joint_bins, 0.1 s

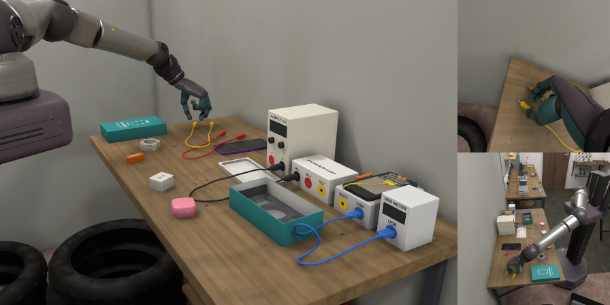R joints -43 90 -62 43 34 47 66, 750 207 37, 4 4 -100, 73 -68 0, 21, tips 15 29 125, 23 65 126, 6 65 126, -10 41 66, -22 39 59. Torso joints 791. Base. Camera -229 -730 408, 73 59 -35, 63 -78 0

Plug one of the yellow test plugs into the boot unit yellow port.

129 130 128 126 128 128 129 57 128 128 128 128 128 128 128 128 128 128 128 128 128 128 128 128 128 128 128
